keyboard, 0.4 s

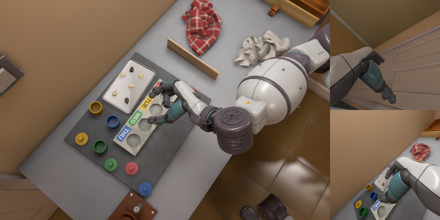R -6 682 231, -77 63 -7, 2 13 99, 37, tips 22 18 153, 22 98 154, 9 54 92. L -265 431 -286, -85 18 49, 38 -43 82, 119, tips 21 13 152, 30 -130 154, 6 -130 154. Base. Camera 870, 4 95 31, 100 -4 0

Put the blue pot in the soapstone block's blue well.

R> a66 f60 s8 i2 e7 l9
